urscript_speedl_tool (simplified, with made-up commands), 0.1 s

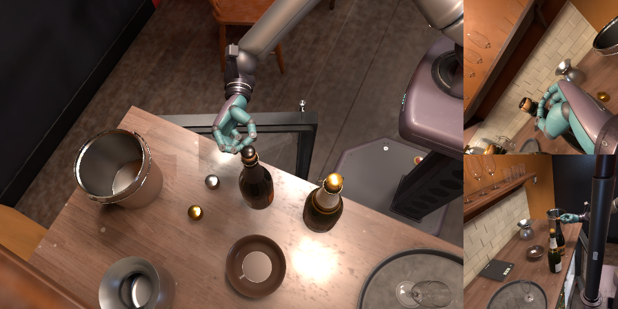R -65 657 278, 51 -1 -86, -86 5 -51, 0, tips 17 39 105, 19 51 107, 7 44 63, -10 42 56, -22 42 51. Camera 1855, -13 92 38, 99 14 0

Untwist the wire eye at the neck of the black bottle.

speedl(in_tool([0.000, 0.010, -0.006, 0.00, -0.17, -1.24]), a=5)
rq_move(255)
set_thumb([0.000, 0.000, 0.000])
set_index([0.000, 0.000, 0.000])
set_middle([0.000, 0.000, 0.000])
set_ring([0.000, 0.000, 0.000])
set_little([0.000, 0.000, 0.000])
